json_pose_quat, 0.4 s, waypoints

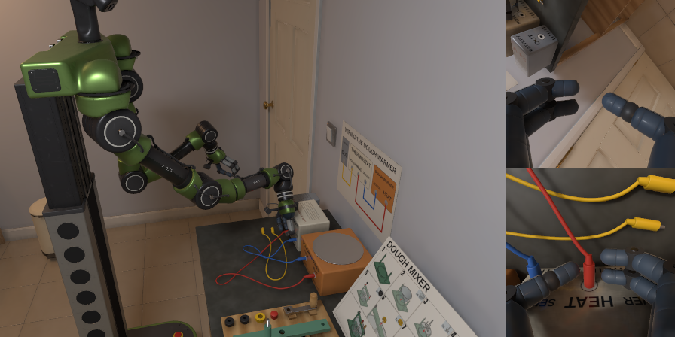R 617 -34 893, 0 0 -100, -6 100 0, 21, tips 0 -20 129, 12 18 130, -12 18 130. L 470 273 1007, 59 -26 -76, -41 72 -56, 23, tips 0 20 129, 12 -20 131, -12 -20 130. Base. Camera 239 -1242 1808, 18 87 -45, 98 -21 -1
{"right": {"position": [0.617, -0.034, 0.893], "rotation": [0.002, 0.032, -0.999, -0.002], "gripper": 0.021, "thumb": [0.000, -0.020, 0.129], "index": [0.012, 0.018, 0.130], "middle": [-0.012, 0.018, 0.130]}, "left": {"position": [0.470, 0.273, 1.007], "rotation": [0.257, -0.295, 0.891, -0.228], "gripper": 0.023, "thumb": [0.000, 0.020, 0.129], "index": [0.012, -0.020, 0.131], "middle": [-0.012, -0.020, 0.130]}, "base": [0.000, 0.000, 0.000]}

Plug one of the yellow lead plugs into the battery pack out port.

{"right": {"position": [0.614, -0.035, 0.905], "rotation": [0.000, 0.034, -0.999, -0.002], "gripper": 0.023, "thumb": [0.000, -0.021, 0.130], "index": [0.012, 0.020, 0.131], "middle": [-0.012, 0.020, 0.130]}, "left": {"position": [0.471, 0.273, 1.006], "thumb": [0.000, 0.021, 0.129], "index": [0.012, -0.020, 0.130]}}
